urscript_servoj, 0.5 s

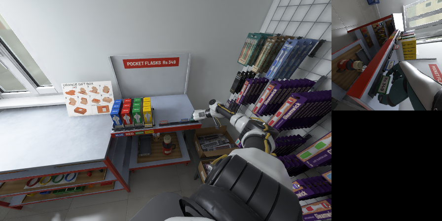R joints -4 68 62 121 -48 -122, 396 -650 38, 51 -32 -80, 53 85 0, 36, tips 15 12 124, 15 81 126, 6 44 70, -10 40 62, -21 39 56. Torso joints 422. Base. Head -40 40. Camera 57 -61 674, 58 -49 -65, -64 -77 0
servoj([-0.0698, 1.1938, 1.0785, 2.1184, -0.8325, -2.1371])
rq_move(160)
set_thumb([0.015, 0.012, 0.124])
set_index([0.015, 0.081, 0.126])
set_middle([0.006, 0.044, 0.070])
set_ring([-0.010, 0.040, 0.062])
set_little([-0.021, 0.039, 0.056])
set_torso([0.422])
set_base([0.000, 0.000, 0.0000])
set_head([-0.6974, 0.7012])

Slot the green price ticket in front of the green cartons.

servoj([-0.1861, 1.3595, 1.2195, 2.2468, -0.7437, -2.0414])
rq_move(200)
set_thumb([0.016, 0.017, 0.124])
set_index([0.016, 0.075, 0.126])
set_middle([0.006, 0.044, 0.066])
set_ring([-0.010, 0.041, 0.060])
set_little([-0.021, 0.039, 0.055])
set_base([0.000, 0.000, -0.0001])
set_head([-0.6953, 0.7006])
